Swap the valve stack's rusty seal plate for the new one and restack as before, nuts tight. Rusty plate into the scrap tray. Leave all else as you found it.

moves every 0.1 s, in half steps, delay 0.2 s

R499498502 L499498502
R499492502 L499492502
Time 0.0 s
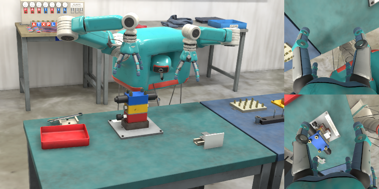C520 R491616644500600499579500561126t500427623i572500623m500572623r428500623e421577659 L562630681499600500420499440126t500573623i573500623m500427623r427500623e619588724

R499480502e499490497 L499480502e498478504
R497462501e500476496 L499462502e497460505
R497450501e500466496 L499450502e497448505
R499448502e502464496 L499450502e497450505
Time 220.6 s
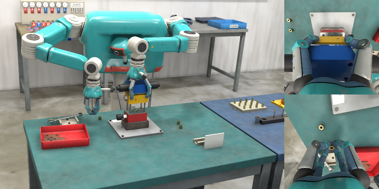C520 R453660636500600500465500406007t500490622i511500623m500510623r488500623e383593651 L500638627500600499461499408076t500549622i548500623m500459622r459500623e557587670

R508392473501392498500
R509398476500394500500
R508418479502394501500
R505440485502400501500
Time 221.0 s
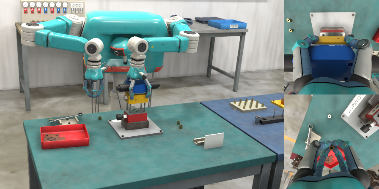C520 R455638631500600500542500409007t500490622i511500623m500510623r488500623e385581650 L500638627500600499461499408076t500549622i548500623m500459622r459500623e557587670

R503468493500436500500
R501490498500476500500
hold
hold
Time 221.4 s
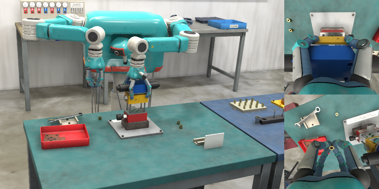C520 R456630629500600500579500439007t500490622i511500623m500510623r488500623e386578649 L500638627500600499461499408076t500549622i548500623m500459622r459500623e557587670

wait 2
R499500497
hold
R499500497
hold
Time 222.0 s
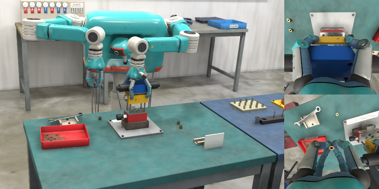C520 R456630629500600500579500439007t500490622i511500623m500510623r488500623e386578649 L500638627500600499461499408076t500549622i548500623m500459622r459500623e557587670

hold
L501498494500500500500
L502496496
L502490496
L502484496498500499500
L498484495
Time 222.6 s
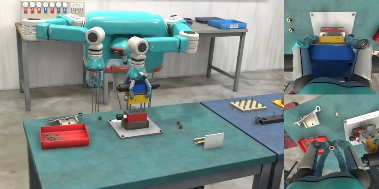C520 R456630628500600500579500439007t500490622i511500623m500510623r488500623e386578649 L500638627500600500461500408076t500549622i548500623m500459622r459500623e557587670

L496492494498498499500
L494500493
L496506494
L498504495
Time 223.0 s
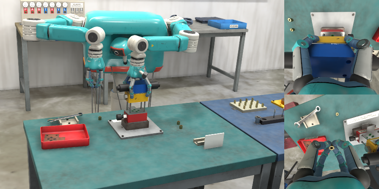C520 R456630629500600500579500439007t500490622i511500623m500510623r488500623e386578649 L500637627500600500461501408076t500548622i548500623m500459622r459500623e557587670

Rt500511494 L503500495
L502492496
L502486496498500499500
L498486495
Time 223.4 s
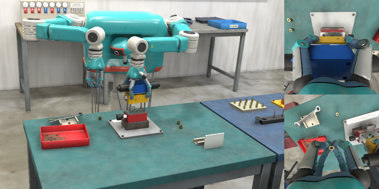C520 R456630628500600500579500439007t500490622i511500623m500510623r488500623e386578649 L500638627500600500461500408076t500549622i548500623m500459622r459500623e557587670

L496490494
L494500493497498501500
L496506494
L498504495
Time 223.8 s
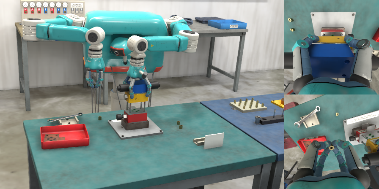C520 R456630629500600500579500439007t500489622i511500623m500510623r488500623e386578649 L500637627501600500461501408076t500548622i548500623m500459622r459500623e557587670

L503498495498500499500
L502490496
L502486496
L498486495
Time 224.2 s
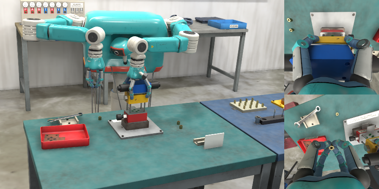C520 R456630628500600500579500439007t500489622i511500623m500510623r488500623e386578649 L500638627501600500461500408076t500549622i548500623m500459622r459500623e557587670

L496490494
L494500493497498501500
L496506494
L498506495
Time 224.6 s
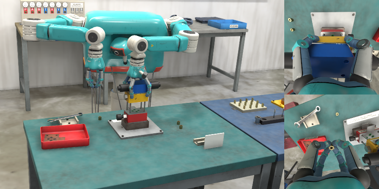C520 R456630629500600500579500439007t500489622i511500623m500510623r488500623e386578649 L500637627501600501461501408076t500548622i548500623m500459622r459500623e556587670

L499504493
hold
L498500495
hold
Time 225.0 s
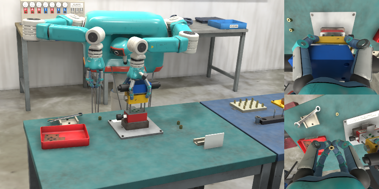C520 R456630629500600500579500439007t500489622i511500623m500510623r488500623e386578649 L500638627500600500461500408076t500548622i548500623m500459622r459500623e557588670

hold
L498492495
L498482495
L498470495
L498456495
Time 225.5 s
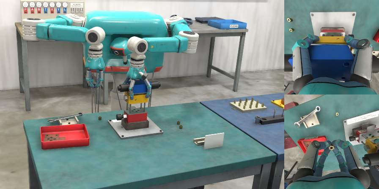C520 R456630628500600500579500439007t500489622i511500623m500510623r488500623e386578649 L500637627501600500461501408076t500548622i548500623m500459622r459500623e557587670

L498436495
L504420497
L523428513e530458503
L549450532
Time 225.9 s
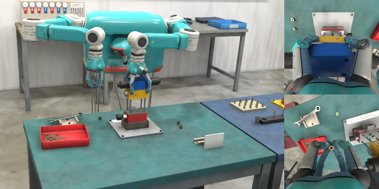C520 R456630628500600500579500439007t500489622i511500623m500510623r488500623e386578649 L500628627500600501461500408076t500548622i548500623m500459622r459500623e557583670

L574470555500500500500
L589480569
L594486573
L595488571
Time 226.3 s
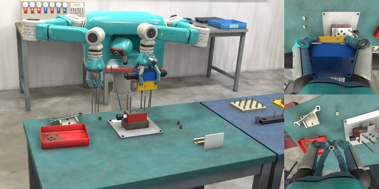C520 R456630628500600500579500439007t500489622i511500623m500510623r488500623e386578649 L514623636500600500462500408076t500548622i548500623m500459622r459500623e575581674

L595486571
L593488570
L587504568
L579526562502500501500e578514568
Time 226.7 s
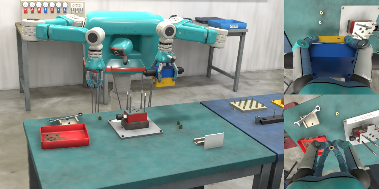C520 R456630628500600500579500439007t500489622i511500623m500510623r488500623e386578649 L535624651500600499462499408076t500548622i548500623m500459622r459500623e597582685

L556552544e558526556
L532574526e530538534
L512588512e515550520
L502590505e504552511
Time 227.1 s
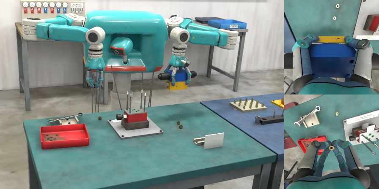C520 R456630628500600500579500439007t500489622i511500623m500510623r488500623e386578649 L548636660500600499462499408076t500548622i548500623m500459622r459500623e609588697

L499588502e496548505
L498588504e492546503
L498574504e493542506
L498556504e494530504
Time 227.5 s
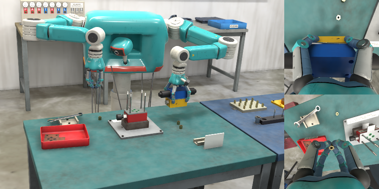C520 R456630628500600500579500439007t500489622i511500623m500510623r488500623e386578649 L548658660500600500462500408076t500548622i548500623m500459622r459500623e609600699

L498536504e495522502
L497518501e497512501
L496512503e497510501
L499508502e497508501
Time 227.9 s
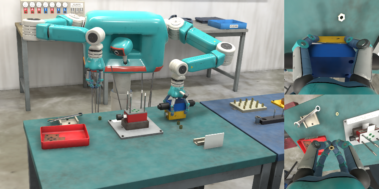C520 R456630628500600500579500439007t500489622i511500623m500510623r488500623e386578649 L548670660500600500462500407076t500548622i548500623m500459622r459500623e608606700

L500506504e497506501
Le499504502
hold
hold
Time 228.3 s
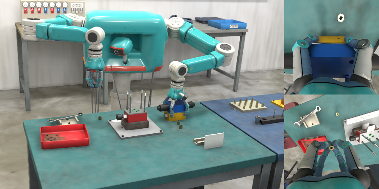C520 R456630628500600500579500439007t500489622i511500623m500510623r488500623e386578649 L548670660500600499462499408076t500548622i548500623m500459622r459500623e608607700

L500496504
L499498502502502501500t500470493i458500487m500540484r540500483
L499498502t500489499i484500498m500515497r515500497
Ri480499488m500481488r519499488 Lt500501500i501500500m500499500r499500500
Ri480499488r519499488 Lt500502500i502500500m500498500r498500500
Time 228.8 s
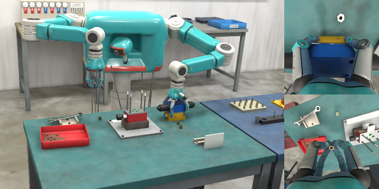C520 R456630628500600500579500439007t500489622i511500623m500510623r488500623e386578649 L548670660500600500461499408077t500549622i548500623m500459622r459500623e607607700

Ri480499488r519499488 Lt500503500i503500500m500498500r497500500
Ri480499488r519499488 Lt500503500i503500500m500497500r497500500
Ri480499488r519499488 Lt500510500i511500500m500484500r484500500
Ri480499488r519499488 Lt500511500i512500500m500482500r482500500
Ri480499488r519499488 Lt500506501i508500500m500487500r488500500
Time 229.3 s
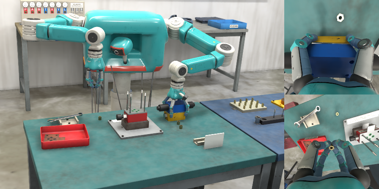C520 R456630628500600500579500439007t500489622i511500623m500510623r488500623e386578649 L548670660500600500461500408090t500555622i555500623m500452623r452500623e607607700

Ri480499488r519499488 Lt500499501i499500500m500496500r496500500
Ri480499488r519499488 L502494501m500501500r501500500
Ri480499488r519499488 L504480502t500497500
Ri480498488r519499488 L504464502
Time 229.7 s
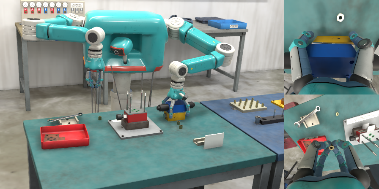C520 R456630628500600500579500439007t500489622i511500623m500510623r488500623e386578649 L548670660500600500461500408106t500560623i560500623m500440623r440500623e608606700

Ri480498488r519498488 L505458503m500501500
Ri480498488r519498488 L505462503
Ri480498488r519498488 L504476502
Ri480498488r519498488 L499488502
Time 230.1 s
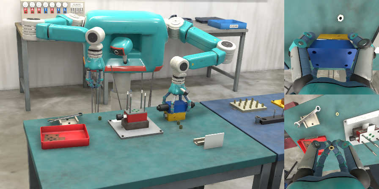C520 R456630628500600500579500439007t500489622i511500623m500510623r488500623e386578649 L549663660500600500461500408104t500558623i559500623m500441623r441500623e609602700

Ri480498488r519498488 L499496502
Ri480498488r519498488 Lt500497500i495500500m500505500r504500500
Ri480498488r519498488 Lt500496500i494500500m500506500
Ri480498488r519498488 Lt500496500r505500500
Ri480498488r519498488 Lt500497500i494500500m500506500r505500500
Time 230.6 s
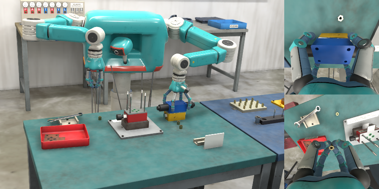C520 R456630628500600500579500439007t500489622i511500623m500510623r488500623e386578649 L549662660500600500461500408101t500557623i557500623m500443623r443500623e609602700

Ri480498488r519498488 Li494500500m500506500r505500500
Ri480498488r519498488 Lt500498500i494500500m500506500r505500500
Ri480498488r519498488 Lt500497500i495500500m500506500r505500500
Ri480498488r519498488 Lt500496500i494500500m500506500r505500500
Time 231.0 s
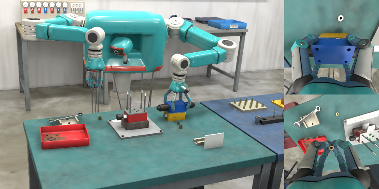C520 R456630628500600500579500439007t500489622i511500623m500510623r488500623e386578649 L549662660500600500461500408088t500553623i549500623m500451623r449500623e609602700

Ri480498488r519498488 Lt500496500i499500500m500501500r505500500
Ri480498488r519498488 Lt500496500r499500500
Ri480498488r519498488 Lt500496500m500499500r499500500
Ri480498488r519498488 Lt500501500i497500500m500503500r502500500
Ri480498488r519498488 Lt500486499i476500497m500524496r525500496
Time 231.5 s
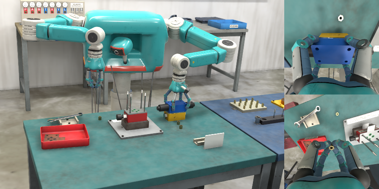C520 R456630628500600500579500439007t500489622i511500623m500510623r488500623e386578649 L549662660500600500461500408083t500548623i549500623m500452623r451500623e609602700

Ri480498488m500481487r519498488 Lt500471493i456500486m500544485r545500485
Ri480498488r519498488 Lt500461486i446500474m500553474r553500474
Ri480498488r519498488 Lr551500476
Ri480498488m500482488r519498488 Lt500463487i448500475m500551475
Ri480498488r519498488 Lr550500475
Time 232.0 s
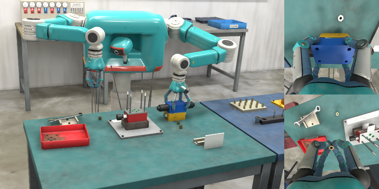C520 R456630628500600500579500439007t500489623i511500623m500510622r488500623e386578649 L549662660500600500461500408076t500546623i546500623m500456623r456500623e609602700

Ri480498488r519498488
Ri480498488r519498488 L499494502
Ri480498488r519498488 L499482502
Ri480498488r519498488 L502470501500498500500
Ri480497488m500482489r519497488 L509462495500494500500
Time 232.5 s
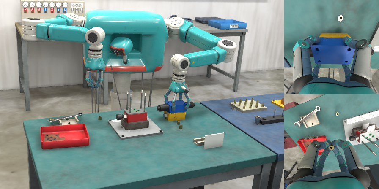C520 R456630628500600500579500439007t500489623i511500623m500510622r488500623e386578649 L549662660500600500461500408076t500545623i545500623m500456623r456500623e609602700

Ri480497488r519497488 L522460491500490500500
Ri480497488r519497488 L543472480498484499500
Ri480497488r519497488 L560484471498480499500
Ri480497488r519497488 L574492466500478500500
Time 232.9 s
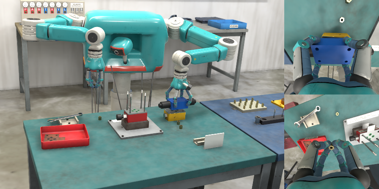C520 R456630628500600500579500439007t500489623i511500623m500510622r488500623e386578649 L553656659500600500466500406076t500545623i545500623m500456623r456500623e612598702

Ri480497488r519497488 L581492461500478500500
Ri480497488r519497488 L582494462500478500500
Ri480497488r519497488 L577500463498480499500
Ri480497488r519497488 L559516473498486499500
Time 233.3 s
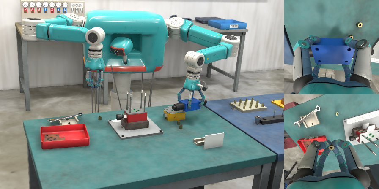C520 R456630628500600500579500439007t500489623i511500623m500510622r488500623e386578649 L569656651500600501482501402076t500545623i545500623m500456623r456500623e615596706

Rt500512493i480497488r519497488 L539534483498490499500
Ri480497488r519497488 L516544494
Ri480497488r519497488 L504546500
Ri480497488r519497488 L499534502
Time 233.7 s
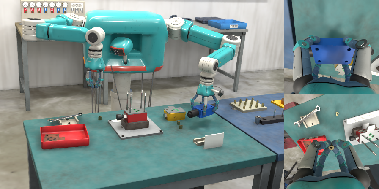C520 R456630628500600500579500439007t500489623i511500623m500510622r488500623e386578649 L581663645500600500492500400076t500545623i545500623m500456623r456500623e615599708

Ri480497488r519497488 L498520504500500500500
Ri480497488r519497488 L497510501
Ri480497488r519497488 L496508503
Ri480497488r519497488 L498502504
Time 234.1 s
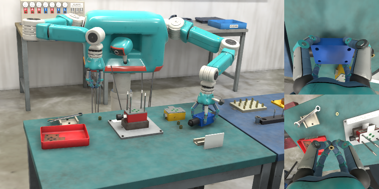C520 R456630628500600500579500439007t500489623i511500623m500510622r488500623e386578649 L581671645500600500492500400076t500545623i545500623m500456623r456500623e614603707

Ri480497488m500483489r519497488
Ri480497488r519497488
Ri480497488r519497488
Ri480497488r519497488 L499498502t500472493i458499485m500541485r541499485
Ri480497488r519497488 Lt500490499i484500498m500515498r515500498
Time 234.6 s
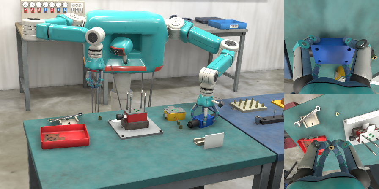C520 R456630628500600500579500439007t500489623i511500623m500510622r488500623e386578649 L581672645500600500492500400077t500546623i546500623m500456623r456500623e614603707

Ri480497488r519497488 Lt500501500i501500500m500499500r499500500
Ri480497488r519497488 Lt500502500i502500500m500498500r498500500
Rt500513493i480497488r519497488 Lt500503500i502500500m500497500r497500500
Ri480497488r519497488 Lt500503500i503500500m500497500r497500500
Ri480496488m500483490r519497488 Lt500511500i511500500m500488500r488500500
Ri480497488r519497488 Lt500512500i513500500m500486500r486500500
Ri480497488r519497488 Lt500508500i509500500m500491500r491500500
Ri480497488m500482489r519497488 Lt500501500i502500500m500497500r497500500
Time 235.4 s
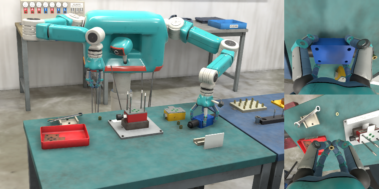C520 R456630628500600500579500439007t500490623i511500623m500510623r488500623e386578649 L581673645500600500492500400095t500555623i554500623m500447623r447500623e614603707

Ri480497488r519497488 Lm500501500r501500500
Ri480497488r519497488
Ri480497488r519497488 L501494503
Ri480497488r519497488 L500472500
Ri480497488r519497488 L496448503
Ri480497488r519497488 L480438510500504500500e506466496
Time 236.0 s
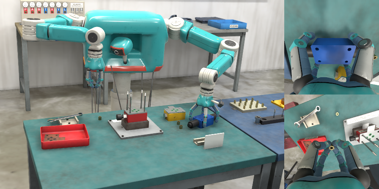C520 R456630628500600500579500439007t500490623i511500623m500511623r488500623e386578649 L581672645500600500492500400104t500559623i559500623m500441623r441500623e615602707

Ri480497488r519497488 L457444520500510500500
Ri480497488r519497488 L429464533500518500500
Ri480497488r519497488 L409484543500522500500
Ri480497488r519497488 L400496548500524500500
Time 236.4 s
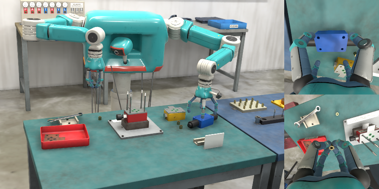C520 R456630628500600500579500439007t500490623i511500623m500511623r488500623e386578649 L575661648500600500487500401104t500559623i559500623m500441623r441500623e615597706

Ri480497488r519497488 L403498547500524500500
Ri480497488r519497488 L420498538502524501500
Ri480497488r519497488 L442498528502522501500
Ri480497488r519497488 L468498516500514500500
